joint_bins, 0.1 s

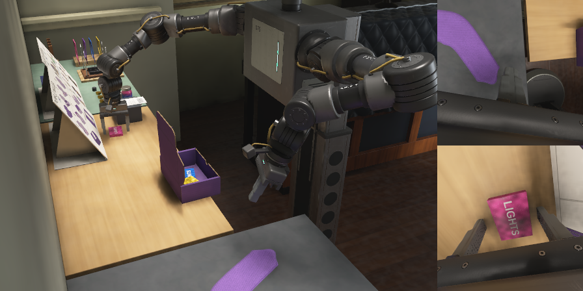R joints 84 40 -120 60 -57 12 32, 580 -465 793, 0 0 -100, 99 -11 0, 85. L joints -23 103 4 138 -45 -16 119, 376 413 961, 37 -17 -91, -30 -95 6, 0. Torso joints 760. Base. Camera 832 1291 1650, -33 -81 -48, -92 38 -1

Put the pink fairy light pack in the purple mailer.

128 128 128 128 128 128 128 107 128 128 128 128 128 128 128 0 128 128 128 128
